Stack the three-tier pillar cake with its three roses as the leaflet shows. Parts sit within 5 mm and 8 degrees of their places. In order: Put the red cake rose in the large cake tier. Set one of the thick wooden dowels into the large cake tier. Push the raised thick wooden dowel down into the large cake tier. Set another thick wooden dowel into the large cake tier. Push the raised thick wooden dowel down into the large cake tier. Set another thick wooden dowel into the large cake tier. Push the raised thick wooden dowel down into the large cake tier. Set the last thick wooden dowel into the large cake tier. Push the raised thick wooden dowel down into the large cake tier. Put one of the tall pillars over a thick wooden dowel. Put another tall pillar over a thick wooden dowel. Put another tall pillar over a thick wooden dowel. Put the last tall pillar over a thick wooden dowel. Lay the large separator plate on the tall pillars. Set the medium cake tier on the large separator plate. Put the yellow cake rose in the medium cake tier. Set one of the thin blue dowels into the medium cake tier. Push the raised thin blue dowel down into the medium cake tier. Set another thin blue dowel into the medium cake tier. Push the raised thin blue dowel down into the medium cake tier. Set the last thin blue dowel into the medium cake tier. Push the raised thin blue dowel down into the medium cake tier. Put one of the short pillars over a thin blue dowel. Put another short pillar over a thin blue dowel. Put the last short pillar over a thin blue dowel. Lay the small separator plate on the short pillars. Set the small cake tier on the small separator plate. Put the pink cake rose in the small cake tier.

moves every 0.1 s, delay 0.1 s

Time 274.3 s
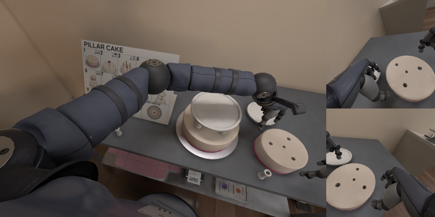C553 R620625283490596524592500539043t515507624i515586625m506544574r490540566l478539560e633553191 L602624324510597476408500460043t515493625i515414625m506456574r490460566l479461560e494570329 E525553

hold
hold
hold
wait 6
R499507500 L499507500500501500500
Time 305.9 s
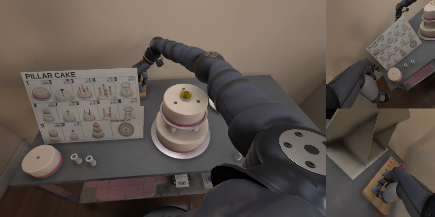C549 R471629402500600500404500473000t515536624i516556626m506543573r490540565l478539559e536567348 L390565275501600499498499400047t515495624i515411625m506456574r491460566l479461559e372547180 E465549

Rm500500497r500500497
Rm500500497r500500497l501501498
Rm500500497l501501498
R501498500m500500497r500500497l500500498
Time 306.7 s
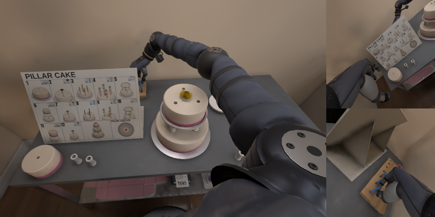C549 R471621402500600500404500473000t515537624i516555625m506544566r491540559l479540553e538564348 L390565275501600499498499400047t515495624i515411625m506456574r491460566l479461559e372547180 E465549

R505449491500492500500e510475502
R507449486500491500500m500501498r499501499l500501499
R510450481500490500500
R514454476500489500500
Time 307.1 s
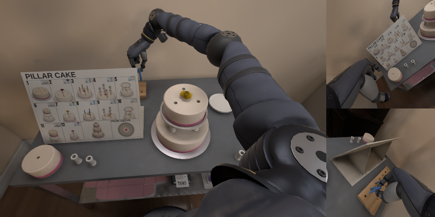C549 R473600397500600501407500462000t515537624i516555625m506544564r490541557l478541552e544553349 L390565275501600499498499400047t515495624i515411625m506456574r491460566l479461559e372547180 E465549

R516457471499489500500r500502499
R518460468499488500500e528482495
R520464465499488500500
R521468462499488500500
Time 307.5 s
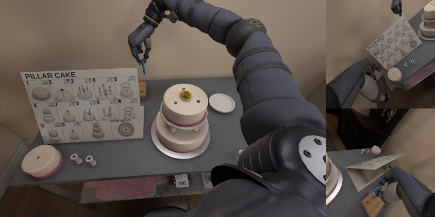C549 R481582385499600501415500447000t515537624i516555625m506545563r490543556l478542551e555545348 L390565275501600499498499400047t515495624i515411625m506456574r491460566l479461559e372547180 E465549

R522472460499488500500
R523474458500487500500e528493492
R524478457499488499500e527494491
R525481455499488499500e527496490
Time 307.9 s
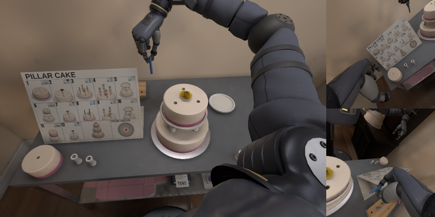C549 R490570367499600501426500432000t515537624i516555625m506545563r490543556l478542551e567542345 L390565275501600499498499400047t515495624i515411625m506456574r491460566l479461559e372547180 E465549

R526486454499488500500e528500489
R526490454499489500500e528502488
R527498454499490500500e528505487
R526505457499491500500e528507486
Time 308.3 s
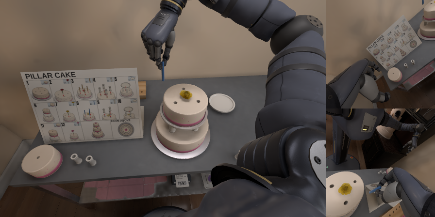C549 R501564348500600501438501421000t515537624i516555625m506545563r490543556l478542551e580541340 L390565275501600499498499400047t515495624i515411625m506456574r491460566l479461559e372547180 E465549

R521513468499493500500
R514518480499495500500
R506514491
hold
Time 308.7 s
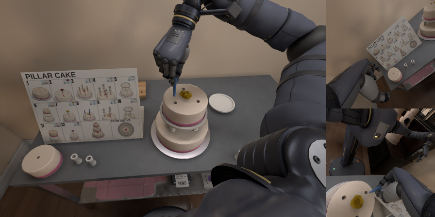C549 R509570336500600501446501416000t515537624i516555625m506545563r490543556l478542551e589544335 L390565275501600499498499400047t515495624i515411625m506456574r491460566l479461559e372547180 E465549

R499500500499500500500
Rt502511497
R500500500
hold
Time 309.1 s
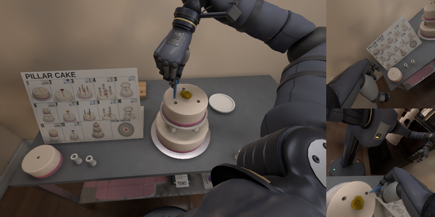C549 R509570336500600500446500416000t515537624i516555625m506545563r490543556l478542551e590545335 L390565275501600499498499400047t515495624i515411625m506456574r491460566l479461559e372547180 E465549

hold
hold
R502503501498500499500
R504506502497500499500
R503509502497500500500
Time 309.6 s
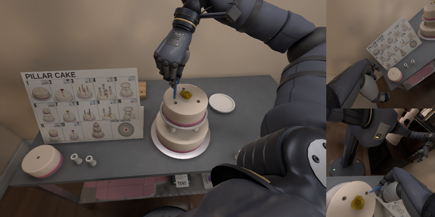C549 R509571336500600499446499416000t516537624i516555625m506545563r490543556l478542551e590545335 L390565275501600499498499400047t515495624i515411625m506456574r491460566l479461559e372547180 E465549

R502511501
R501513500
R500512499
R500508500
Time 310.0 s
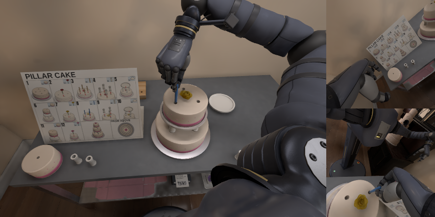C549 R510576336500600496446497416000t516537624i516555625m506545563r490543556l478542551e591547334 L390565275501600499498499400047t515495624i515411625m506456574r491460566l479461559e372547180 E465549

hold
hold
hold
Lt511492502i501491499m500500505r500500501
R500501500 Lt541471496i503475493m498489532r499500517l500502505
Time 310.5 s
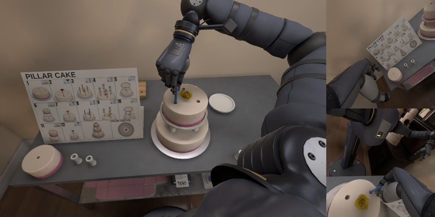C549 R510577336500600496446497416000t516537624i516555625m506545563r490543556l478542551e591547334 L390565275501600499498499400047t515495624i515411625m506456574r491460566l479461559e372547180 E465549

Lt555446480i507457481m497446551r496473548l496494528
Lt543428461i509456474m498403530r492422547l488460544
Lt504425452i509472480m500402495r493402518l478423525
Lt485448465i505488489r496424488l483424499
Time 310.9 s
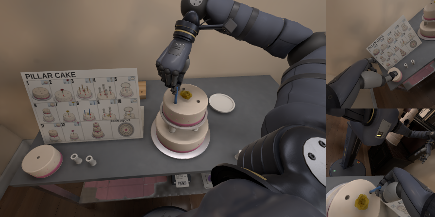C549 R510577336500600496446497416000t516537624i516555625m506545563r490543556l478542551e591547334 L390565275501600499498499400043t571447608i521370609m503408627r487436614l477455588e372547180 E465549

Lt481474484i502496495r500468482l495455485
Lt490494499r500490491l500487490
Rt501508497i501492497 L502500501t496499501m500498498r500493493l501496495
Rt500503499i500497499 L512501506501501500500t499500500r499495495l501496495
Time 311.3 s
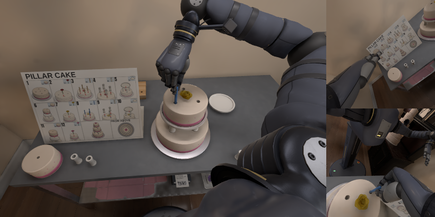C549 R510577336500600496446497416000t516537624i516555625m506545563r490543556l478542551e591547334 L390565275501600499498499400029t558397574i526357597m504348603r483361603l459382590e372547180 E465549

R500500501t500499500i500501500 L524503512502503500500t501500499
R500499501t500498500i500502500 L537504519503504500500t499500500r500499499l500498498
Rt500497500i500503500 L544505523505505500500
R500499500t500496500i499504500 L547506524505506499500
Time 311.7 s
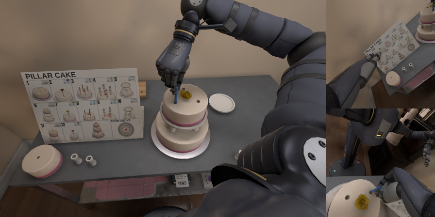C549 R510577336500600496446497416001t515535624i516557626m506545563r490543556l478542551e591547334 L400566280501600502494502400030t557397574i526357597m504347602r482356598l460378585e371547185 E465549

R500497500t500489500i499512500m500498503r500498504l500499501 L548506523505507499500e496495533
R500490500m500497505r500499504l500498505 L548505523506507499500
R500482500500501500500m500499507r500498507l500499504 L547505523507507499500
R497472503500505500500l500499503 L547506523507507498500
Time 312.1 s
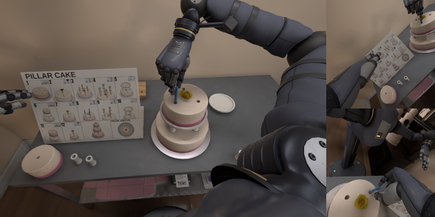C549 R510575336500600497446497416013t515527624i515567625m507543566r490542559l478541553e591547334 L420569290502600509485510402030t555396575i526357597m504347602r482355597l460377585e369545200 E465549

R493464506500509499500m500500504r500500503l501498503e493486503 L547507523507508498500
R489461511500513499500m500500502r500500502l501499503 L547507523507508498500
R485463516500516500500m500500502r500500502 L547507523507508498500e508502544
R481466519500517500500m500500502 L547506523507508498500e511502544
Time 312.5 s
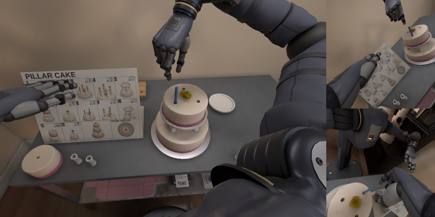C549 R508561339501600497436498423018t515524624i515570625m507542571r490541563l479538557e588542336 L441571301506598519474520405030t555396575i526357597m504347602r482355597l460377585e370546218 E465549

R480470521500517500500m500500502r500500502l500500502 L546507523506508498500
R481477520500514500500m500501502 L546507523507509497500
R484484517500510501500l500500501 L546507523507509497500
R490492509 L546507523507508497500
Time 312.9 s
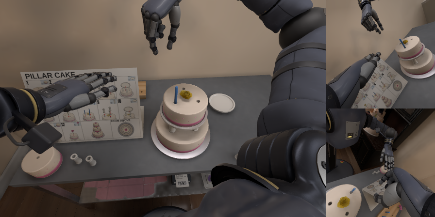C549 R500548347500600496420497440018t515524624i515570625m507543573r490541566l479539560e581536339 L461574311512596527463529412030t555396575i526357597m504347602r482355597l460377585e376548237 E465549

R497498503 L547507523507508497500e524512539
L547508523506508497500
L546508523506508497500
L546508524506507496500
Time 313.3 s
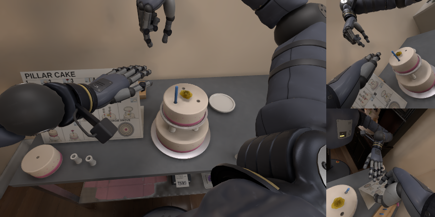C549 R497546350499600496418497444018t515524624i515570625m507543574r490541566l479539560e578535339 L481577321519592534454539420030t555396575i526357597m504347602r482355597l460377585e387553254 E465549

L545509524506507496500
R500500499500501500500 L545510523505507496500e533516527
L546510523505507497500e535516525
L546511523505506497500e536514523
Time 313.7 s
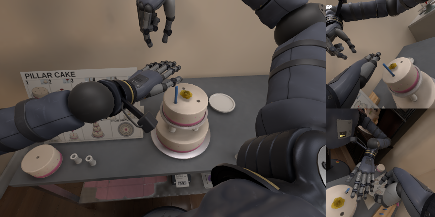C549 R497546350499600496417497444018t515524624i515570625m507543574r490541566l479539560e579535339 L502581331528588538448547428030t555396575i526357597m504347602r482355597l460377585e400560267 E465549

L544513523505505497500e535504521
L535515519504504497500e528504515
L525514514503503498500
L512509507
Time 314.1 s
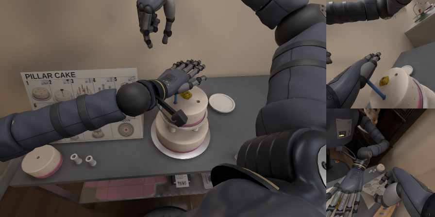C549 R497547350499600496417497444018t515524624i515570625m507543574r490541566l479539560e579535339 L520586341534585541445553436030t555396575i526357597m504347602r482355597l460377585e415564276 E465549

L503502502500501499500
hold
hold
hold
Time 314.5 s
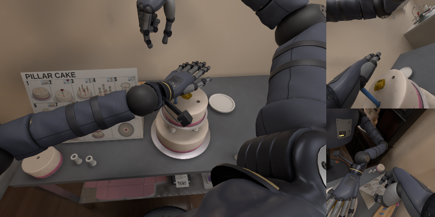C549 R497547350499600496417497444018t515524624i515570625m507543574r490541566l479539560e579535339 L524589343536584540444554437030t555396575i526357597m504347602r482355597l460377585e418566277 E465549

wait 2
L499506499
L499512499
L500516499
L500517500
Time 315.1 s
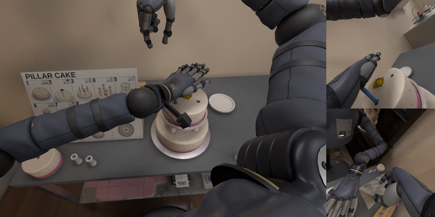C549 R497547350499600496417497444018t515524624i515570625m507543574r490541566l479539560e579535339 L523591342536584540444554437030t555396575i526357597m504347602r482355597l460377585e418568277 E465549

L500517500
L499522501
R500501502 L499524502
L499527502500499499500
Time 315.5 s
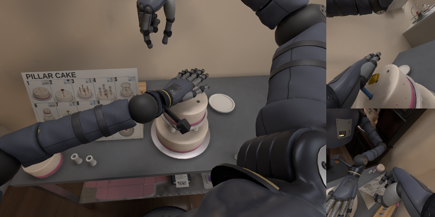C549 R497547350499600496417497444018t515524624i515570625m507543574r490541566l479539560e579535340 L524596343536584541444554438030t555396575i526357597m504347602r482355597l460377585e418572277 E465549

L499524503
L499520503
L500516502
hold
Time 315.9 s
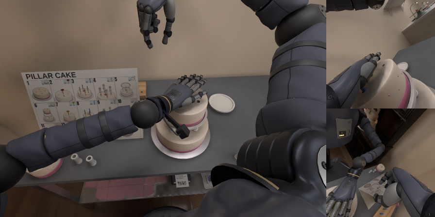C549 R497547350499600496417497444018t515524624i515570625m507543574r490541566l479539560e579535340 L523602343534585540443553437030t555396575i526357597m504347602r482355597l460377585e419575276 E465549

hold
hold
L500517502e500516495
L500523502
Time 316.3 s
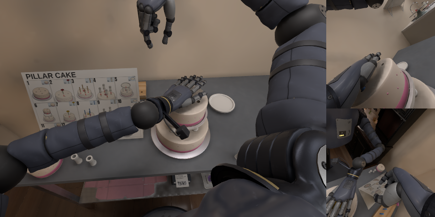C549 R497547350499600496417497444018t515524624i515570625m507543574r490541566l479539560e579535340 L523602343535585540443553437030t555396575i526357597m504347602r482355597l460377585e419576276 E465549

L500521502
hold
hold
hold
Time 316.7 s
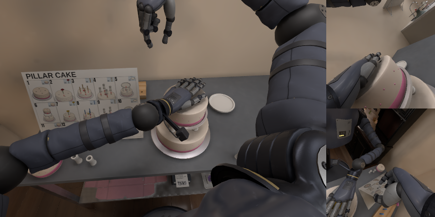C549 R497546350499600496417497444018t515524624i515570625m507543574r490541566l479539560e579535340 L523605343534585540443553437030t555396575i526357597m504347602r482355597l460377585e419576276 E465549

R492504511499503499500 L500500502
R483508520498507499500 L499487501
R475517527498511498500e483499507 L492475498501498497500
R471524530497514498500e482499507 L482469491500497499500
